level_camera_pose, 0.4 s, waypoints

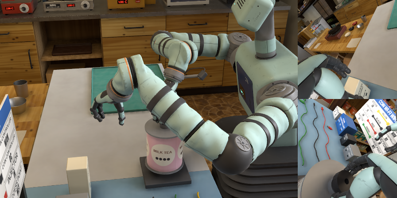R 46 556 950, 0 100 1, -64 1 -76, 47, tips 14 10 104, 18 69 105, 4 69 106. L -109 496 836, 8 99 15, 89 0 -46, 50, tips 13 -8 105, 18 -71 106, 4 -70 106. Base. Camera 776, -1 46 89, 100 1 0
R511639487500600501436501424047t500500500i500500500m500500500 L473624459508599515589500454050t500500500i500500500m500500500 B500500500

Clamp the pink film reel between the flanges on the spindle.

R511639488499600500513500401047t499500500i499500500
